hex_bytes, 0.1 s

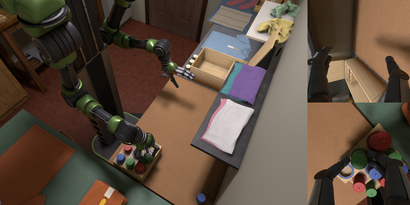R -36 990 395, 7 98 -19, -95 1 -33, 41, tips 0 -29 145, 12 28 147, -12 29 147. L 169 908 813, 72 54 -43, -47 84 28, 126, tips 0 75 145, 12 -75 147, -12 -74 147. Base. Camera 1909, 0 81 59, 100 1 0

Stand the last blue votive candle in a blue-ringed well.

81D7FB79A800800800ACF800800800800800800800800800800800800800800800000800800800800800800800800800800800800
